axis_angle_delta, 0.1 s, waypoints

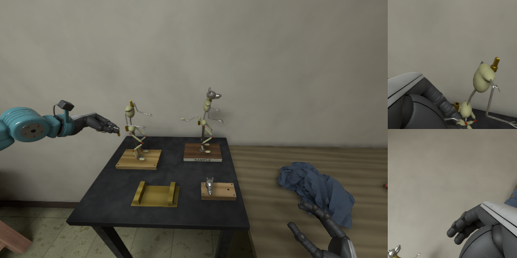R 395 -160 1026, 51 82 25, 84 -54 8, 54, tips 15 13 125, 22 82 126, 4 82 126. L 492 447 1093, 49 -60 -63, -76 -65 4, 1, tips 16 -35 124, 16 -56 126, 7 -45 63. Base. Head 18 33. Camera 151 28 1389, 80 26 -54, 31 -95 0

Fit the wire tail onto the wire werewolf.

right position: 0.0 -0.1 0.1; rotation: -0.90 0.37 -0.22 0.5; gripper: 5.4; thumb: -0.1 0.0 0.0; index: 0.0 0.1 0.0; middle: 0.0 0.0 0.0
left position: 1.1 2.0 1.2; rotation: 0.10 -0.09 0.99 4.5; gripper: 0.0; thumb: 0.2 -1.2 -0.4; index: 0.2 1.2 -0.4; middle: 0.0 0.0 0.0
base: 0.0 0.0 0.0
head: -0.1 0.0
